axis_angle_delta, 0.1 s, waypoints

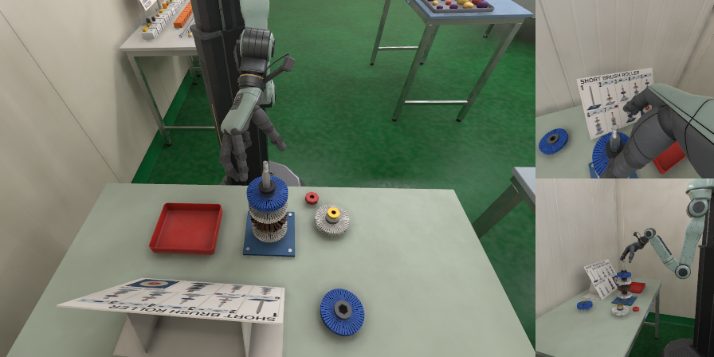R 472 -262 325, 50 7 -87, 13 -99 -1, 115, tips 20 -13 148, 30 120 151, 8 126 150, -14 48 80. Base. Camera 867 -500 783, -55 36 -75, 58 81 -4

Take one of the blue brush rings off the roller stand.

position: -0.2 -0.2 -4.7; rotation: -0.06 -0.04 1.00 4.0; thumb: 0.0 0.1 0.0; index: 0.0 0.4 -0.2; ring: 0.0 0.0 -0.1
base: 0.0 0.0 0.0
